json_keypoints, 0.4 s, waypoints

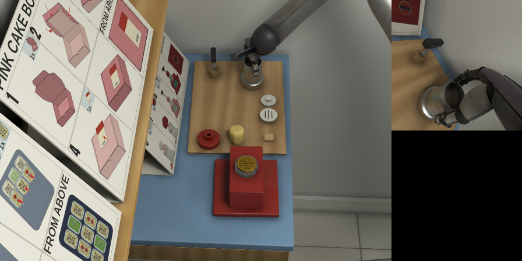R 427 -456 86, 0 0 -100, 10 -100 0, 65, tips 12 1 104, 20 78 106, 6 79 105, -8 34 55. Base. Camera 615 860 1352, -1 -65 -76, -100 7 -4
{"arm": {"points": [426.8, -456.1, 206.1, 422.4, -413.7, 86.1, 430.9, -498.6, 86.1], "thumb": [12.1, 0.5, 104.4], "index": [19.6, 78.1, 105.7], "middle": [5.6, 78.7, 105.3], "ring": [-8.0, 33.7, 55.1]}, "base": [0.0, 0.0, 0.000]}

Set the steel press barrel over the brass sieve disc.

{"arm": {"points": [427.0, -456.6, 198.1, 422.3, -414.0, 78.2, 431.0, -498.7, 78.0], "thumb": [12.1, 0.9, 104.4], "index": [19.6, 77.8, 105.7], "middle": [5.6, 78.1, 105.3], "ring": [-8.0, 33.7, 55.2]}, "base": [0.3, 0.6, 0.000]}
